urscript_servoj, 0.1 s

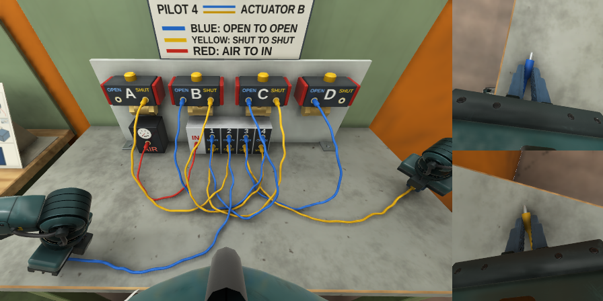R joints 93 76 -117 86 -121 60 -94, 466 -590 24, 24 -44 -87, -88 -48 0, 12. L joints 93 72 -125 137 -120 98 -21, 262 375 27, -8 51 -86, 100 1 -8, 13. Torso joints 356. Base. Head 0 42. Camera 113 0 491, 74 0 -67, 0 -100 0
servoj([1.6162, 1.3288, -2.0363, 1.5090, -2.1094, 1.0428, -1.6336]) # right
rq_move(226) # right
servoj([1.6260, 1.2619, -2.1811, 2.3862, -2.1016, 1.7148, -0.3712]) # left
rq_move(225) # left
set_torso([0.356])
set_base([0.000, 0.000, 0.0000])
set_head([0.0005, 0.7338])

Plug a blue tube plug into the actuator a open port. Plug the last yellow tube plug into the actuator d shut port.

servoj([1.6821, 1.3702, -1.9913, 1.5812, -2.0979, 1.1267, -1.7130]) # right
rq_move(255) # right
servoj([1.7083, 1.2871, -2.1219, 2.4217, -2.0380, 1.7821, -0.4802]) # left
rq_move(255) # left
set_base([0.000, 0.000, -0.0004])
set_head([0.0016, 0.7332])
